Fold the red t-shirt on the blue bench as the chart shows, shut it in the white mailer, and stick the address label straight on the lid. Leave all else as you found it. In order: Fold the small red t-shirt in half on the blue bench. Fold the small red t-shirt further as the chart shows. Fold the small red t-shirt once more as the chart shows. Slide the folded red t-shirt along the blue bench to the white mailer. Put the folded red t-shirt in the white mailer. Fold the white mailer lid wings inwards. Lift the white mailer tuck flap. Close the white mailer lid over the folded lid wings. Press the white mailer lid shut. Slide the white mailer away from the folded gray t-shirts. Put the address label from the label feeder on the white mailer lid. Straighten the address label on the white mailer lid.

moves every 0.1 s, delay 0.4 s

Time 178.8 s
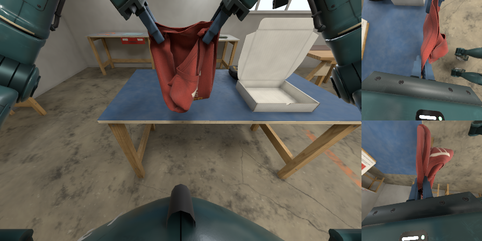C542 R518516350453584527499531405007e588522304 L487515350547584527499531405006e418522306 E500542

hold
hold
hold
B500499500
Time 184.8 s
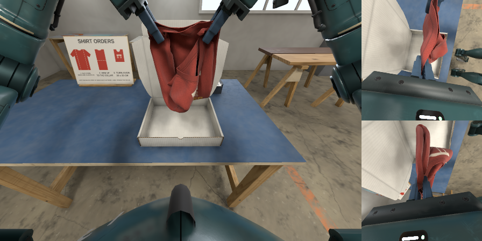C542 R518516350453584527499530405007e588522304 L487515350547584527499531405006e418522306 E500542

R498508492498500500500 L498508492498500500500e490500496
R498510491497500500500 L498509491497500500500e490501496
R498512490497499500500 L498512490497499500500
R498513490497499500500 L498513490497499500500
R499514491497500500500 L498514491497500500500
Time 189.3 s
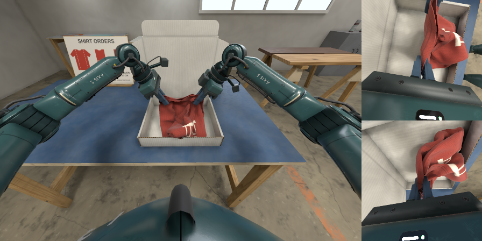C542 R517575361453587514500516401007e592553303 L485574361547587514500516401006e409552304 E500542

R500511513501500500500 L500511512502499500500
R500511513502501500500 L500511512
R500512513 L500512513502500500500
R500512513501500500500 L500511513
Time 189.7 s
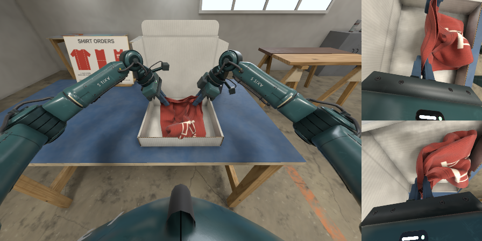C542 R517580366453587515500518402007e590555304 L485579366547587516500518402006e412554305 E500542

R499511513502500500500 L500511513501500500500
R500511513502500500500 L501512513502500500500
R500511513502500500500 L500512513503500500500
R500511513502500500500 L500511513
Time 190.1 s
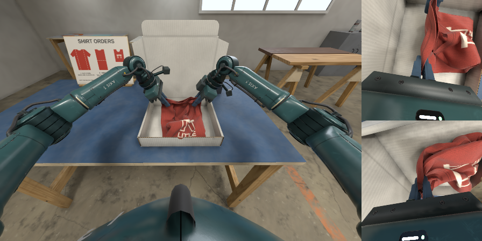C542 R517585372453587517500519402007e587556304 L485584372547587518500520402006e414555306 E500542

R500511513502500500500 L500511513502500499500
R500510512502500500500 L500510512502499500500
R500509510502500500500 L500509511502499500500
R500507508502500500500 L500507508502500500500
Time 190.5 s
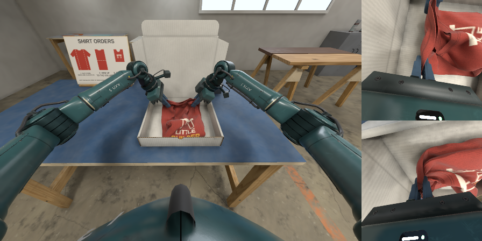C542 R517590377453586519500522402007e584557305 L485589377547586520500523403006e417557306 E500542

R500505507502501500500 L500506506
R500503504 L500503504501500500500
hold
R500500500
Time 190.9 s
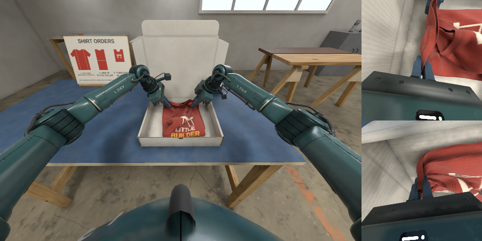C542 R517594382453585522500525403007e581558306 L485593382547585522500525403006e421558307 E500542

hold
hold
hold
hold
R500501500 L500501499
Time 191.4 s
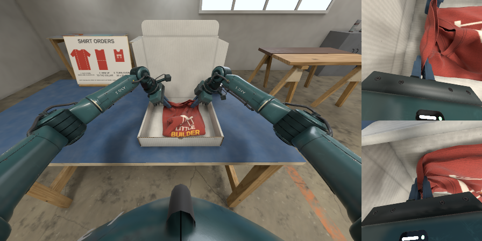C542 R517595384453585523500526403007e580559307 L485594384547585523500526403006e422558308 E500542

R500502499
R500503499 L500503499
R500504499500499500500 L500504498
R499505498 L500505498
R499505498 L500505498
R500504498 L500504498
R500504498 L500504498
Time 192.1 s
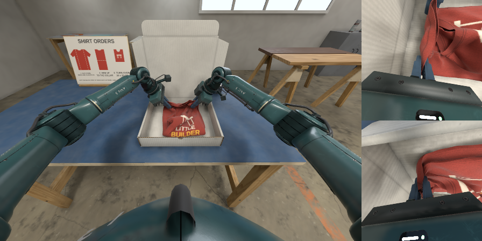C542 R517596383453585523500526403007e580559306 L485594383547585523500526403006e421559307 E500542

R500504498 L499503498499500500500
R500503499 L499503499
hold
hold
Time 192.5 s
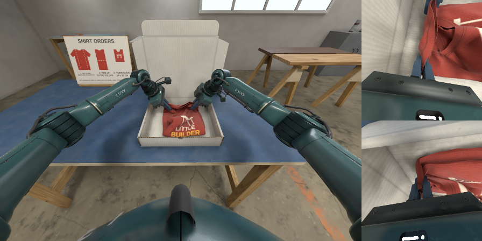C542 R517598383453585523500526403007e580560306 L485597382547585523500526403006e421560307 E500542

hold
hold
hold
L501500501501500500510
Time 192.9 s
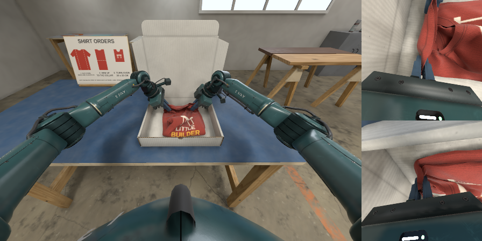C542 R517599382453585523500526403007e581561306 L485598382547585522500525403006e420560307 E500542

L501500502501500500513
L500500504
L499500507501501500512
L500499510503501500500
L500497512504500500510
L498495513505499500500
L496492512506500500500
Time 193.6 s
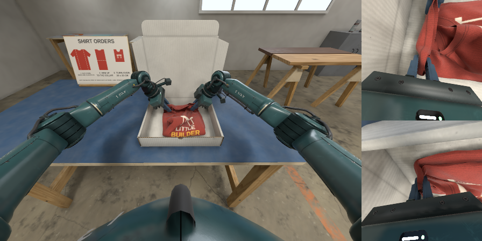C542 R517599382453585523500526403007e581561306 L485598383547585523500526403019e421560307 E500542

L495489507
L495486502
L496484499
L496483497500500500503
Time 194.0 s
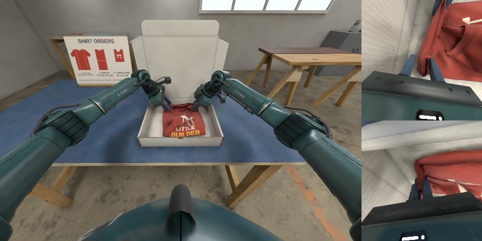C542 R517599382453585523500526403007e581561306 L485597387547584526500530405037e423559308 E500542

L498485496499500500500
L500489495497500500500
L504491492495500500500
L507492489494500500500
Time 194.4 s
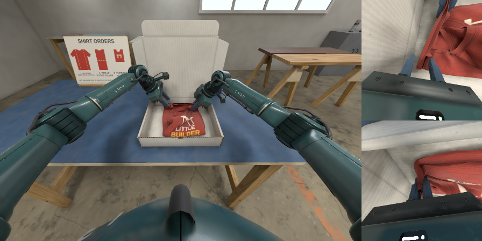C542 R517599382453585523500526403007e581561306 L483591389547583530499534406037e422557308 E500542

L510493487494500500500
L511495485493500500500
L511496484493500500500
L511497484494500500500
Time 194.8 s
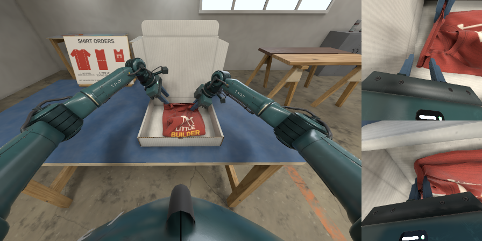C542 R517599382453585523500526403007e581561306 L483586387547584527500531405040e421554308 E500542

L510499486493500500500
L509501486493500500500
L509504487493500500500
L509506487492500500500
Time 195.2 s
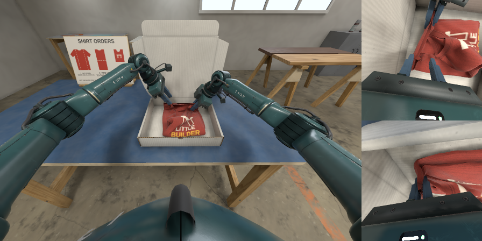C542 R517599382453585523500526403007e581561306 L487583381547586519500521402040e422553309 E500542

L508506488492500500500
L507506489494501500500
L505506491496501500500
L505506493496500500500
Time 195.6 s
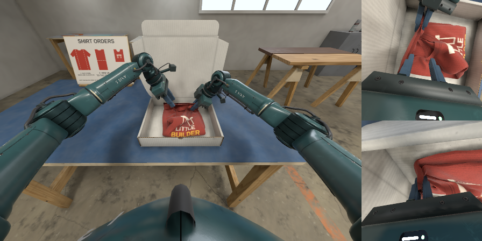C542 R517599382453585523500526403007e581561306 L491583375547588510500512401040e424553309 E500542

hold
hold
hold
hold
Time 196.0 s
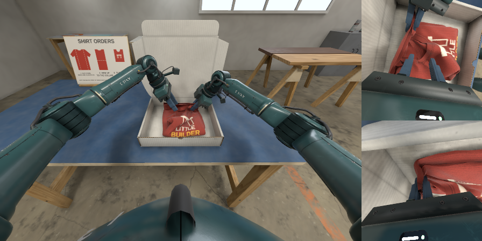C542 R517599382453585523500526403007e581561306 L494586370547588502499502400040e426554310 E500542

L500500500
hold
L500501500
L500504500500500501500
L501507500500500502500
L502509499500500503500
L501511499500500503500
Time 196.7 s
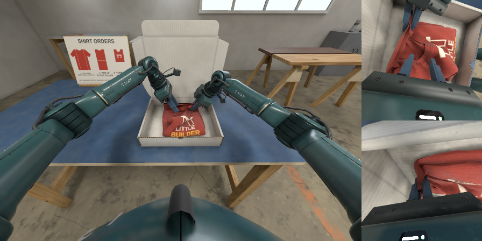C542 R517599382453585523500526403007e581561306 L495587369547588500500500400040e427554310 E500542

L501513500500500504500
L502513500500500504500
L502511500500500504500
L501509500
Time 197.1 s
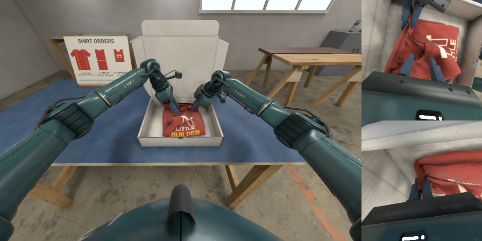C542 R517599382453585523500526403007e581561306 L496590369544590500500500400040e428555310 E500542

L501507500500499502500
L501505500
L501502500500500501500
L500501500
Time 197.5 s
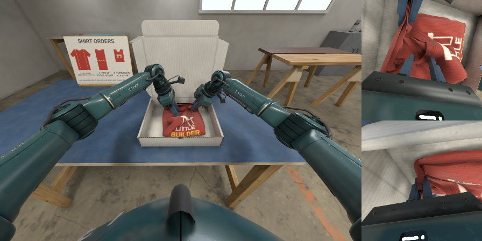C542 R517599382453585523500526403007e581561306 L496595369539592500500500400040e430555310 E500542

hold
hold
hold
hold
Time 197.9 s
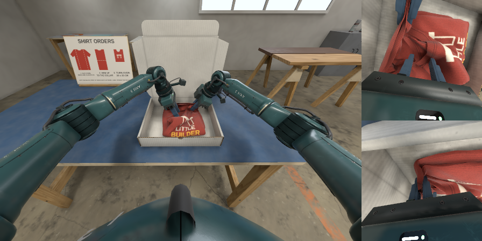C542 R517599382453585523500526403007e581561306 L497597369537593500500500400040e431556310 E500542

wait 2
L500502500
L500503500
L500504500
L500504500
L500504500
L500503500
L500503500
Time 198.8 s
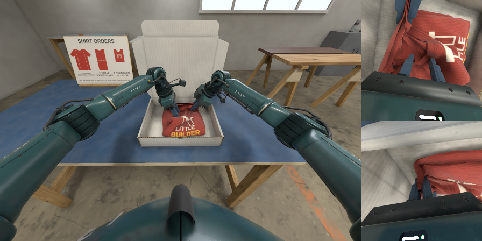C542 R517599382453585523500526403007e581561306 L497598369538593500500500400040e431556310 E500542

L500504500
L500504500
L500503500
L500503500
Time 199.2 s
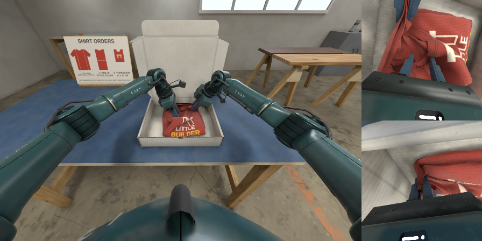C542 R517599382453585523500526403007e581561306 L497599369538593500500500400040e431557310 E500542

L500504500
L500504500
L500503500
L500503500
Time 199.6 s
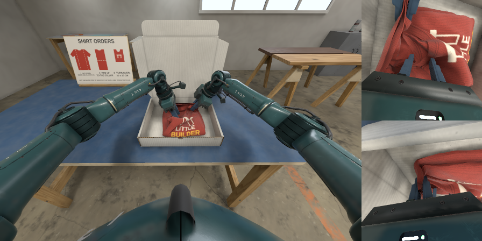C542 R517599382453585523500526403007e581561306 L497601369537593500500500400040e431558310 E500542

L500503500
L500504500
L500500500
hold
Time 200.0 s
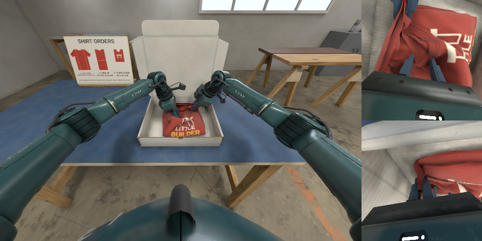C542 R517599382453585523500526403007e581561306 L497602369537593500500500400040e431558310 E500542

hold
hold
hold
hold
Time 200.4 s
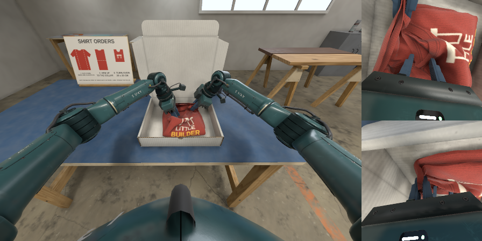C542 R517599382453585523500526403007e581561306 L496603369537593500500500400040e431559310 E500542

L500500499500500500494
L500500498
hold
L500501500501500500492
L500500499
L499500497500500500500
hold
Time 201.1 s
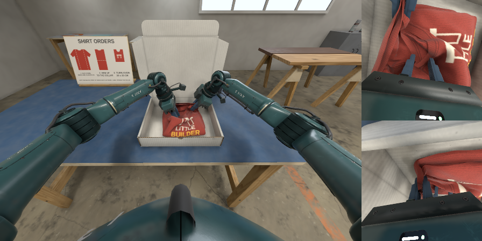C542 R517599382453585523500526403007e581561306 L497602368537593500500500400034e431559310 E500542

L500501499500500500492
L501500498
L500500498
hold
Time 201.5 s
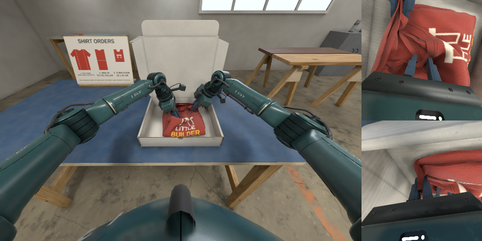C542 R517599382453585523500526403007e581561306 L496602368537593500500500400026e430559309 E500542

L500500499500500500493
L500500498
L500500497
hold
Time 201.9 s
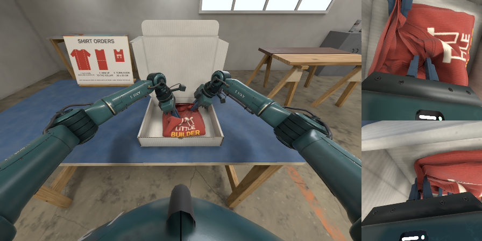C542 R517599382453585523500526403007e581561306 L496602367537593500500500400018e429559309 E500542

L500500499500500500495
L500500499
L500500498500500500497
hold
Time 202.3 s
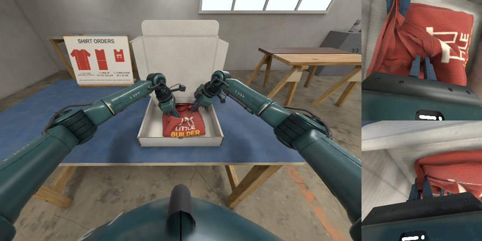C542 R517599382453585523500526403007e581561306 L496602366538593500500500400011e428559309 E500542

hold
hold
hold
hold
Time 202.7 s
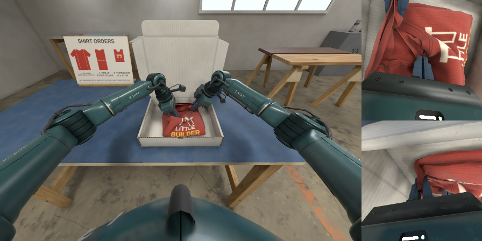C542 R517599382453585523500526403007e581561306 L496602365538593501500501400003e428559309 E500542

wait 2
L500499500
L500497500499500500500
L500495501
L500494502
L500493503
L499493504
L499493504
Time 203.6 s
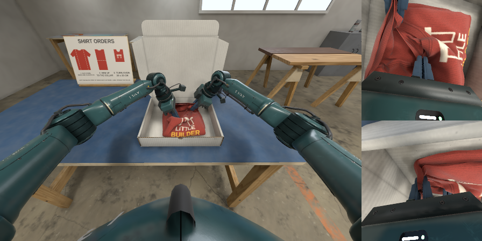C542 R517599382453585523500526403007e581561306 L496602365538593500500500400003e428559309 E500542

L499494504501500499500
L499495505502500499500
L498495506502500499500
L498495507502500499500
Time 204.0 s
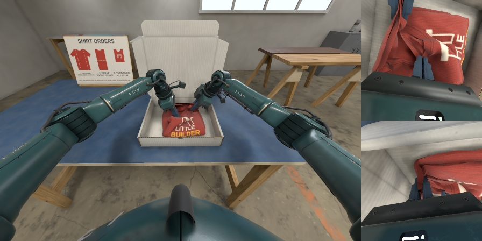C542 R517599382453585523500526403007e581561306 L496599367537593500500500400003e429557309 E500542

L498496507502500499500
L498497507502500499500
L498497507
L498497506501500499500
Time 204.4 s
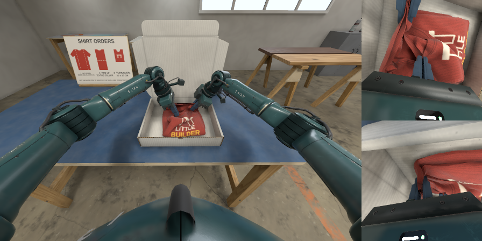C542 R517599382453585523500526403007e581561306 L495596369539592502500502400003e429556310 E500542

L498498505
hold
hold
hold
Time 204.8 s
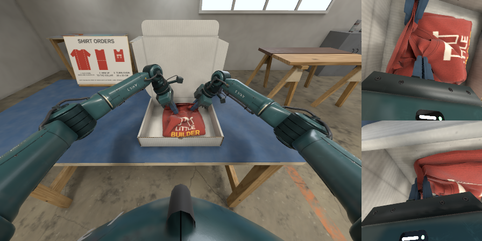C542 R517599382453585523500526403007e581561306 L495595372540592504500504400003e429555310 E500542

hold
L499500502501500500500
L498500503502500500500
L497500505502500499500
L496499506503500499500
L496499506503500499500
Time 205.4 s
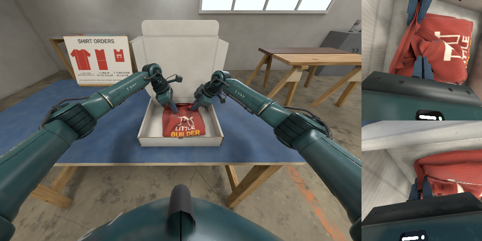C542 R517599382453585523500526403007e581561306 L494595373541591504500505400003e429555310 E500542

L495499506504501499500
L494500507504501499500
L494500507504500500500
L495500506503500500500
